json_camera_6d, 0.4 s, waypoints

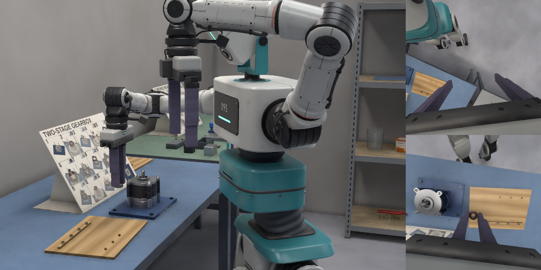R -259 141 1650, -1 98 19, -32 18 -93, 27. L -43 -2 1142, 0 98 20, 28 19 -94, 128. Base. Camera 1450, 0 -98 -20
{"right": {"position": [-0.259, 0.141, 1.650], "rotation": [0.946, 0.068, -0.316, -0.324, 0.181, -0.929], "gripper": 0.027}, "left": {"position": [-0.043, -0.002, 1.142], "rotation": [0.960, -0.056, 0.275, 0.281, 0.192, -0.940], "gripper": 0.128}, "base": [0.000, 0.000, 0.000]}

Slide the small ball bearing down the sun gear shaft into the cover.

{"right": {"position": [-0.206, 0.084, 1.764], "rotation": [0.946, 0.061, -0.318, -0.324, 0.189, -0.927], "gripper": 0.000}, "left": {"position": [-0.043, -0.002, 1.142], "rotation": [0.960, -0.055, 0.275, 0.281, 0.190, -0.941], "gripper": 0.128}, "base": [0.000, 0.000, 0.000]}
